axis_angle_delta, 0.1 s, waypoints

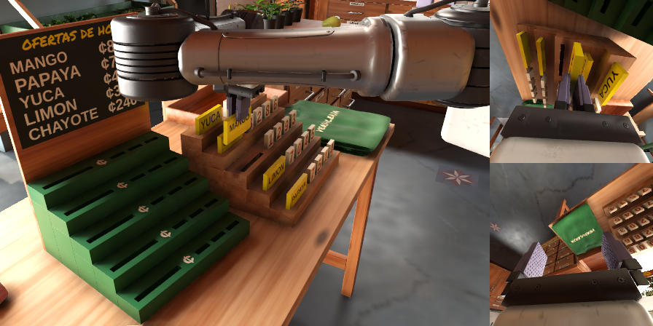R 359 -269 429, 0 0 -100, 0 100 0, 94. L 477 241 230, 3 1 -100, 93 37 3, 9. Camera -179 747 573, 68 -54 -49, -62 -78 1

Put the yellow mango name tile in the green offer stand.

right position: 0.0 0.0 0.0
left position: 0.6 2.8 0.6; rotation: -0.13 0.66 0.74 2.9; gripper: 0.0
